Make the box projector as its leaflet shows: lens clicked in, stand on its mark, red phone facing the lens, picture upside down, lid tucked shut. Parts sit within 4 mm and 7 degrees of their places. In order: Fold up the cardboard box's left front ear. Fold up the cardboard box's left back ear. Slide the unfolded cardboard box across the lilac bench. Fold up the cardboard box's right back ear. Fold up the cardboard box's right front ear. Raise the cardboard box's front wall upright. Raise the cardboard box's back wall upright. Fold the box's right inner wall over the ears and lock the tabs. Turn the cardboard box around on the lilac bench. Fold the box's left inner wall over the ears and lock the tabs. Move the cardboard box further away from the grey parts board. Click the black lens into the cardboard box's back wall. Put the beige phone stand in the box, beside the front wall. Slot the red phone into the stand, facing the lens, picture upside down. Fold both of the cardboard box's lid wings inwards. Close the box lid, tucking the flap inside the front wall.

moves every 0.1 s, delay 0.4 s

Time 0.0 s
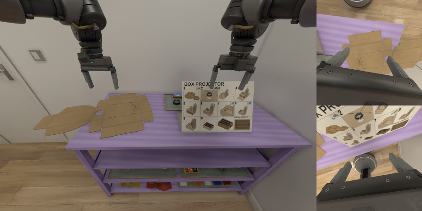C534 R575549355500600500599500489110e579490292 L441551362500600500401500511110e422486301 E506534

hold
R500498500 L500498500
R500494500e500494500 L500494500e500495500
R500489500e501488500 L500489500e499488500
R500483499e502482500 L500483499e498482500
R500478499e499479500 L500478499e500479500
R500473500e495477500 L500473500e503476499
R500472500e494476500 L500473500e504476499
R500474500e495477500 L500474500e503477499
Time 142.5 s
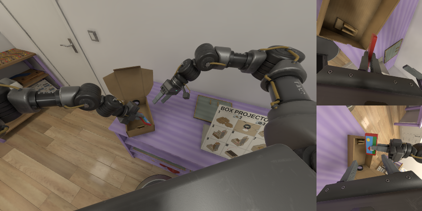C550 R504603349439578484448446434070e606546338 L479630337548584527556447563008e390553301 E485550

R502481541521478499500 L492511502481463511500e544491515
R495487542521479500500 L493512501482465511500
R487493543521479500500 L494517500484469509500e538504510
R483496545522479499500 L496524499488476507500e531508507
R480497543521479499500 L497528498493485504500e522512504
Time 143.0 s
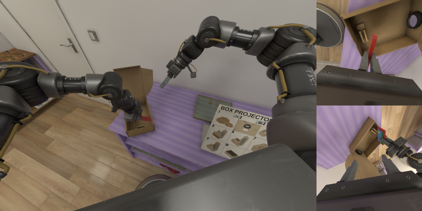C550 R509589372445583493482480404070e599531338 L475635339512598514502486599008e411546310 E485550

R481499540520481499500e463494506 L498526497496493502500
R483497534517484500500 L500516499
R488501525513488500500 L500510498
R493498516508493500500 L501501500
R498500506504497500500
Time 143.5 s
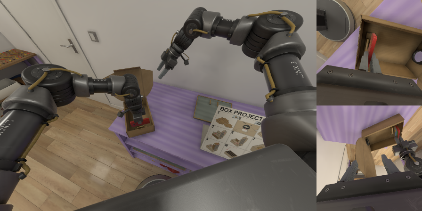C550 R501589393446584503518515403070e582526342 L473649338500600500473501596008e425552313 E485550

hold
R500500499
hold
R499500500
hold
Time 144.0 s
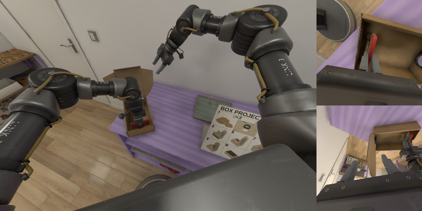C550 R499588399446584506527524407070e575525343 L474650338500600500473500596008e425554313 E485550

L499500500
L497504499
L495508498
L496510499501500501500
L498510500
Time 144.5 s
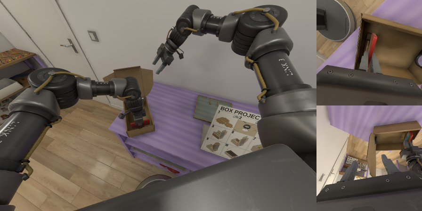C550 R499588399446584506526524407070e575525343 L474650338500600500473500596008e425554313 E485550

L500508500
L501506499
L500503500
L500501500e501497500
hold
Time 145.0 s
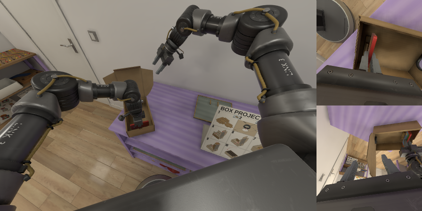C550 R499588399446584506526524407070e575525343 L472655338499600500473499596008e424558313 E485550

hold
hold
L500504500
L499508500
L500509499
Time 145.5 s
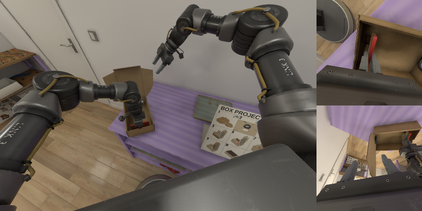C550 R499588399446584506526524407070e575525343 L472655338499600501473499596008e425557313 E485550

L500507500
L500505500
L500503500
L500502499
hold
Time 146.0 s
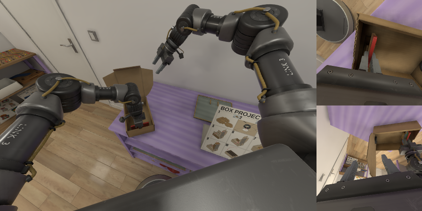C550 R499588399446584506526524407070e575525343 L472658338499600500473499596008e426559313 E485550

hold
R500500500500500500460 L500501500499500500518
hold
hold
hold
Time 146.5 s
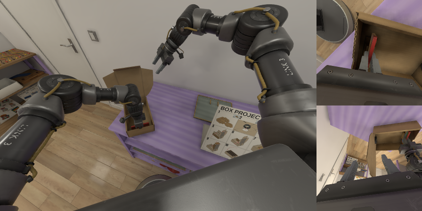C550 R499588399446584506526524407070e575525343 L472659338499600501473499596008e425560313 E485550

hold
hold
L500494499
L499485500500501500500
L499472501500505500500
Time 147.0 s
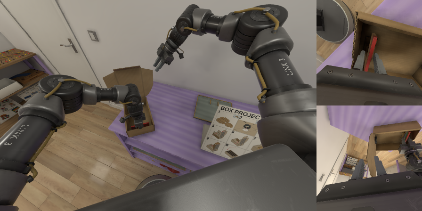C550 R499588399446584506526524407030e575525343 L472660338500600500473500596026e426560313 E485550

L498458503501511500500
L494449505501520499500
L486446507502530499500e482452494
L477450509503538498500e474454490
L468455510504543497500e463456484
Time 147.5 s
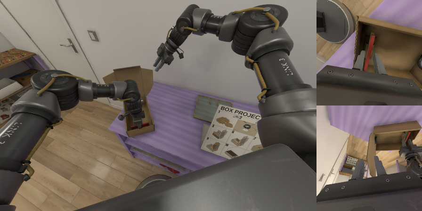C550 R499588399446584506526524407030e575525343 L472649338500600501480499598026e424553313 E485550

L461458511505547495500
L458461510506548495500
L458462510507548495500
L458462510508549496500
L462465513509548498500
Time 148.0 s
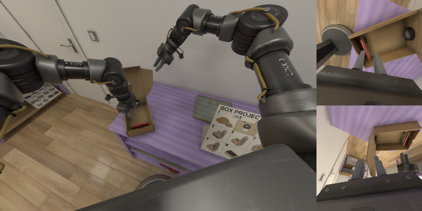C550 R499588399446584506526524407030e575525343 L459624343506600505545492589026e408531307 E485550

L466469517512547500500e482476479
L471474522515546501500e488479483
L475478527518546503500
L478481529521545504500
L481482530522545504500
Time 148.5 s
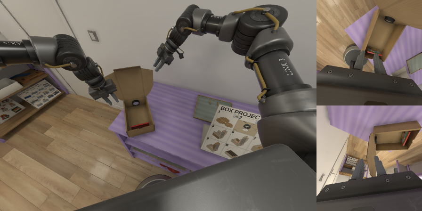C550 R499588399446584506526524407030e576525343 L439606350518598510595480523026e392517295 E485550

L481482529522544504500e486503491
L481482529522543504500e487506493
L482483528521542504500e488510496
L483484526521540504500
L487487521517534503500
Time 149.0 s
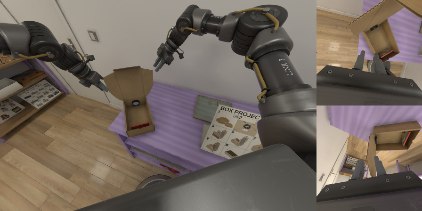C550 R499588399446584506526524407030e575525343 L428596364527593526582492443026e386513289 E485550

L490490515512524502500e499508503
L495493509508514501500e499507503
L498497504504507501500e498506501
Le500502501
hold
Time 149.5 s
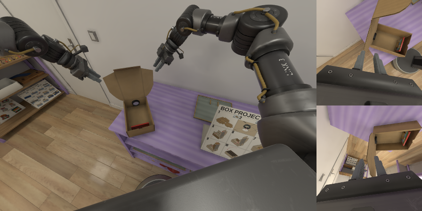C550 R499588399446584506526524407030e576525343 L421589376541585532532519407026e384517289 E485550

hold
hold
R496506500 L503505502
R491512500 L506512505
R485521501499500499500 L511522508
R481527501498500499500 L514528510499500499500
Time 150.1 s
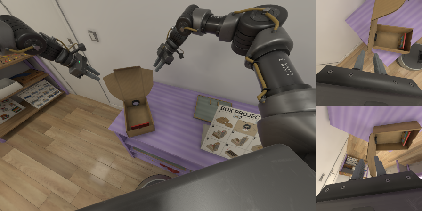C550 R499588399446584506526524407030e575525343 L420588377543584533526523406026e383518289 E485550

R481527499495500499500 L514527507496500499500
R486523496492500498500 L512522503492500498500
R492514494491500497500 L509513499491500498500
R498506494492500497500 L505506496492500498500
R500500496495500498500 L502501496495500498500
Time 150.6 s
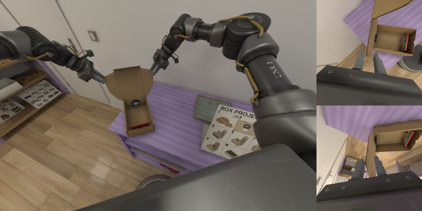C550 R491598399447585503527520406030e567531345 L425598380544585531527520406026e387525294 E485550

hold
hold
R500500500
hold
R500500499500500500470 L501500500500500500474
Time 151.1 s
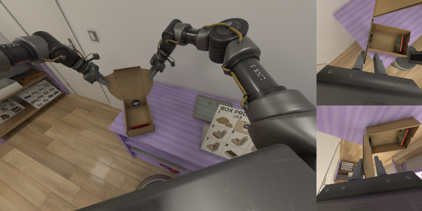C550 R489602397450586493527508404030e558533345 L428602380546586521527509404026e392528299 E485550

hold
hold
hold
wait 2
R501501497499506501500 L501500497500493500500
R502501492499517502500 L502501493500482499500
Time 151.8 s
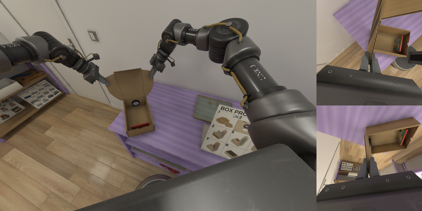C550 R489602397450587494527509404003e558533345 L428602380546586521527509404002e392528299 E485550

R501502486499530503500 L506501488501470498500
R500502481499540504500 L510502485501460497500
R496502479498547505500 L514501485501453496500e481500485
R492502479497550505500 L517501487500450495500e500497499
R488501481498551505500 L519501490500449495500e520492513
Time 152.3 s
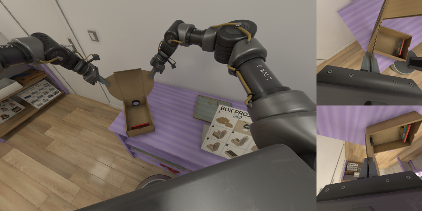C550 R490602393449585509498509400002e570535346 L429603376539585535554509417002e385528294 E485550

R487501483498548504500 L520501493500452496500e537490524
R487501487499541504500 L518501497500458497500e544490526
R489501491499530503500e458488499 L513501499500469498500e540493522
R493501495499518502500e471488497 L507501500500482499500e527496514
R496500498500509501500 L503500500500491499500
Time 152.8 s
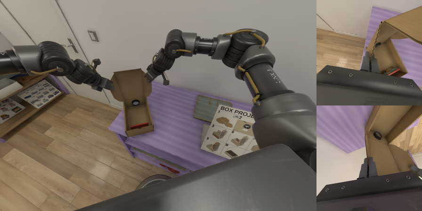C550 R486603385464582544427504432002e571538346 L437603371508582557598504480002e386526295 E485550

L501500500500497500500
hold
hold
hold
hold
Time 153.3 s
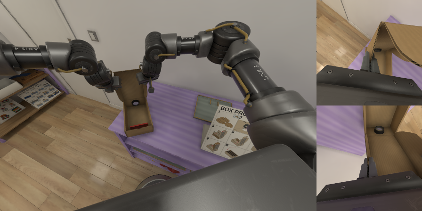C550 R483603382476582552410502456002e559534346 L441603370493582557600501510002e398524301 E485550

L500500501
hold
hold
hold
R495500497500498500521 L503500502499505501521
R490501494500495499500 L506501503499511501500
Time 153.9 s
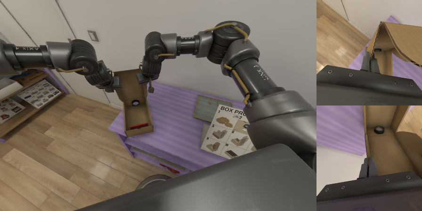C550 R483603382476582552410502456002e558534346 L441603371493582557599501510002e398524301 E485550

R488502490502489500500 L510502499501517502500
R492503488505484500500 L509503494503519503500
R497506485508480500500 L509505488506520504500
R500508481510480500500 L510508484509520505500
R503512477512483499500 L509511479510517507500
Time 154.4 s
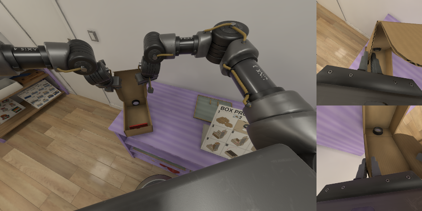C550 R480603380472581551415504448024e558534346 L443604371500581558600504494023e396525300 E485550

R504515475513486498500 L507514477511513508500
R504518474514489497500 L507518475511510508500
R506522474514493497500 L507521474511507509500e503515506
R506524475515495497500 L507523475511505510500e512517512
R505525477514497497497 L507524477511503509500e519518515
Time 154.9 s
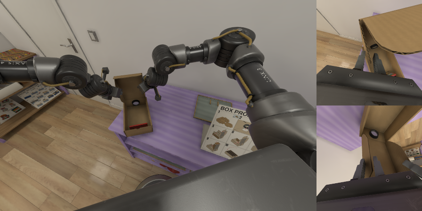C550 R482608370459571557433519429024e567539347 L446609362509571569593519469023e387530296 E485550

R504522481512499498500e457508497 L505522482511501507500e523521517
R502519485511500500500e446501493 L504519486510500505500
R500518486509500501500e427488485 L503518488508499504500
R499513490507500501500e429486480 L503513491506500503500
R499505496504500500500e456490485
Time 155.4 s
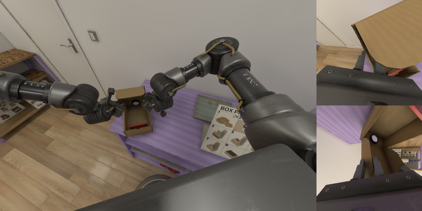C550 R485619359459558571437538432022e555546347 L448619350503558582587539470023e393538302 E485550

hold
L502500501501500500500
hold
hold
R499500498500499500503
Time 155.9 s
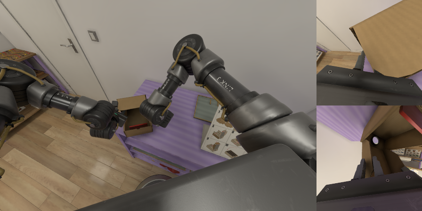C550 R486624356459551576437544436021e531542341 L449623347501552586586544473023e403545307 E485550

R499500499500499500517 L502500500500500500515
R499500499
hold
hold
R501499498499500500500 L499500498498500500500
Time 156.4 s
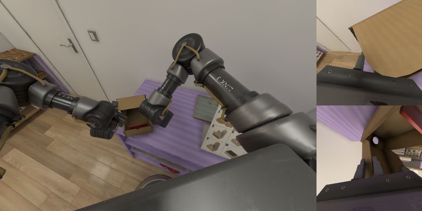C550 R486624356459552575437544436027e531542341 L449623348501551586586544473023e404545308 E485550

R503498495493500498500e517483504 L499498494493500498500
R507495490485501497500 L499496489487500497500
R512490483476503496500 L499493482479501495500
R518485478470506496500 L497493478472502495500
R523478481469514498500 L488496482471507496500
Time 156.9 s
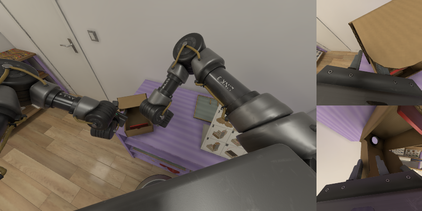C550 R486624355460554574437542434038e533540341 L450623347501554584586542472038e403544307 E485550

R524473488472523501500 L478502491474513498500
R522467496477534504500e520456487 L468511507479521500500e453507466
R518462503482541505500e507451481 L465520521483527502500e469513477
R514459505486545505500e499455479 L476528532486531503500e495516498
R508460505486547505500e495465481 L490533539488533503500e521516520
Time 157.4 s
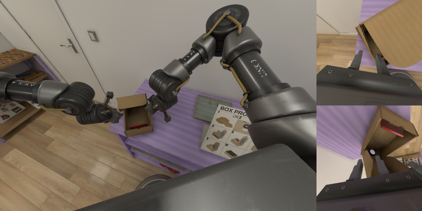C550 R495615348473583548425512435038e555522343 L444622339510584553584521451038e382535294 E485550

R496467503486547505500 L505534542488533504500
R484476502486547505500e474482486 L512533540489530504500
R471486499487546505500e463490487 L513526531492523503500
R461492497487546505500e458501491 L508518521495516502500
R455496494487546505500e456509493 L502508510
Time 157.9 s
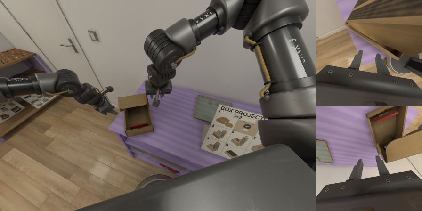C550 R500596349496594535400494505038e556503334 L436636355525595520546507411038e385543297 E485550

R455497495487545505500e459510493 L500502503
R458497496489542505500e464513494
R463498497490537505500e470513495
R472499498492527504500e479509495
R482499499495518503500e487504496
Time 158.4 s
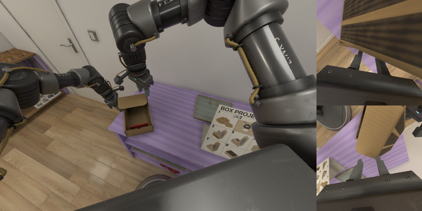C550 R481592348506599510437496578038e535503329 L440644364525597505523499403038e403548307 E485550

R491500499498510502500e494503499
R496500499499504501500
R499499500
hold
hold
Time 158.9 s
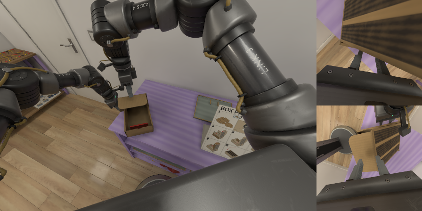C550 R468591347502600496476505597038e525507326 L440644364525597506523500403038e403548307 E485550

R500500500
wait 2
R503512502500500500540 L502506499
R505523504500501500540 L503511499
R505530504500501500540 L503514500500501500500
R502528502500500500540 L502513501
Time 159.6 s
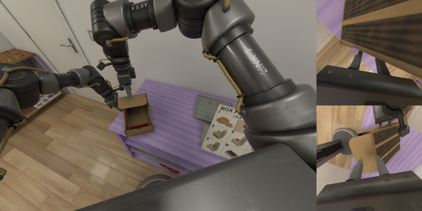C550 R468591347501600495477505597038e524508327 L440643365525597506523500403038e402547307 E485550

R500526500500500500531 L501513499
R500522499 L499510499
R501519496 L499510499
R501517495
R502518492
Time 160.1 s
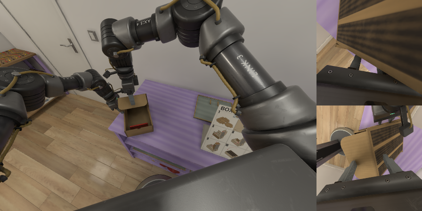C550 R469604348501600495477505597093e525516331 L441649365525597506522500403038e403551308 E485550

R503521489
R503525489503500501500
R502529492506500502500
R501533496511500503500e499513504
R500536500516500503500
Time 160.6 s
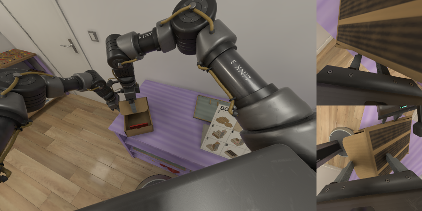C550 R470614344501600496478504597095e526522335 L441649365526596506522500403038e403552308 E485550

R498536504517500504500
R497534506514499504500
R498528507510500503500
R499521506508500502500
R499516504507500501500
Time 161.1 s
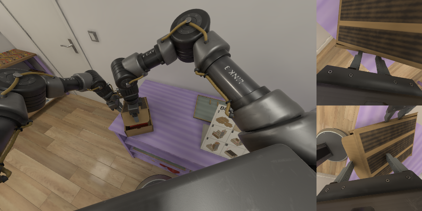C550 R471629342496599517478483596095e525529337 L441649365526596506522500403038e403552309 E485550

R500514501507500501500
R500513500507500501500
R500511499506500501500
R500508500504500501500
hold
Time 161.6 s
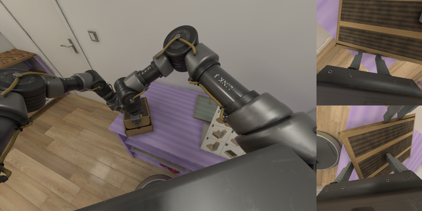C550 R470640343492594532479467592095e521537337 L441649365526596506522500403038e403552308 E485550

hold
hold
R501501495498500499500
R503502488496500499500
R503507488493500499500
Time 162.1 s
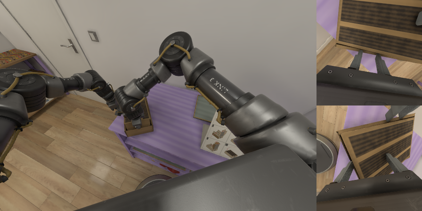C550 R470642342491593537479462590095e519539336 L441649365526596506522500403038e403552308 E485550

R502513492491500498500
R500517497
R499519499
R499518501
R499516501
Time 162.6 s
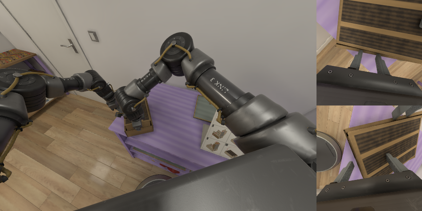C550 R472645338493595529478470593095e520541337 L441649365526596506522500403038e403552308 E485550

R499514502
R499511502e502514502
R500507502
R500506501
hold
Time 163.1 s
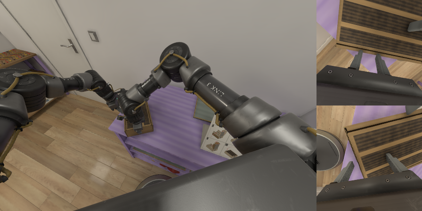C550 R471653337494596528478472593095e519548337 L441649365526596506522500403038e403552308 E485550

hold
R500497501 L498505498
R500487501 L495498498
R502471501 L490488496
R507459499 L485476493
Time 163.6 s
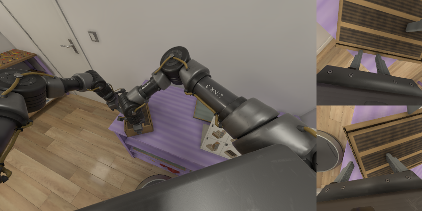C549 R471653338493595529479470593095e520550338 L441649365526596506522500403038e403552309 E485550

R518456499 L480466488
R530460499e528464506 L477465483
R542468501 L474468478
R551475501 L473473474
R552480501 L474478473
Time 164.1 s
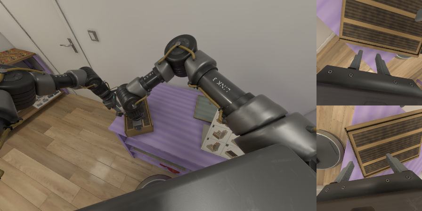C550 R475639337493596527478472593095e526538338 L435641362525597506522500403038e398545305 E485550

R548482500 L478482475
R537487500 L484487481
R526492500e524489501 L489491487
R514496501 L494496493
hold
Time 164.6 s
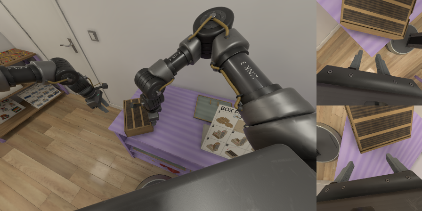C550 R498625337493596527478472593095e547525342 L422627350525597506522500403038e381534293 E485550

hold
hold
hold
hold
hold
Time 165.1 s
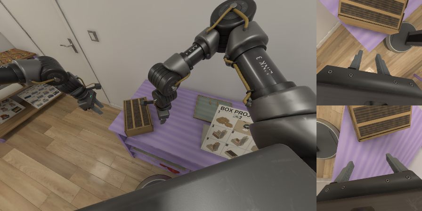C550 R505623337493596527478472593095e554522342 L419625346525597506522500403038e378532290 E485550

hold
hold
hold
hold
hold
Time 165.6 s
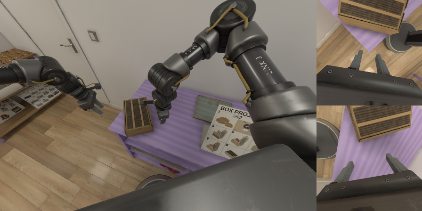C550 R505623337494596527478472593095e554522342 L419625346525597506522500403038e378532290 E485550

hold
hold
hold
hold
hold
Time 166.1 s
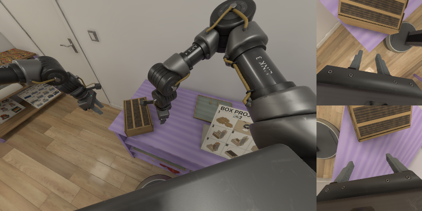C550 R505623337494596527478472593095e554522342 L419625346525597506522500403038e378532290 E485550

done
